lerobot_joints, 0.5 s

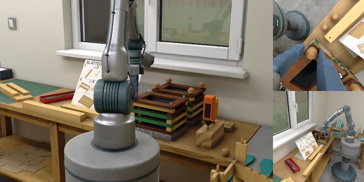R joints -4 17 119 0 45 87, 475 33 185, -1 0 -100, 99 13 -1, 43. Torso joints 133. Base. Camera -1107 -351 647, 94 22 -27, 23 -97 0
{"j1.pos": -4.3, "j2.pos": 16.9, "j3.pos": 118.8, "j4.pos": -0.1, "j5.pos": 44.8, "j6.pos": 87.2, "grip.pos": 48, "t1.pos": 133.1, "forward.pos": 0.0, "left.pos": 0.0, "turn_left.pos": 0.0}

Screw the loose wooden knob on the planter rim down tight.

{"j1.pos": -6.5, "j2.pos": 15.3, "j3.pos": 121.2, "j4.pos": 0.1, "j5.pos": 44.0, "j6.pos": 19.3, "grip.pos": 48, "t1.pos": 133.1, "forward.pos": -0.1, "left.pos": -0.1, "turn_left.pos": 0.0}
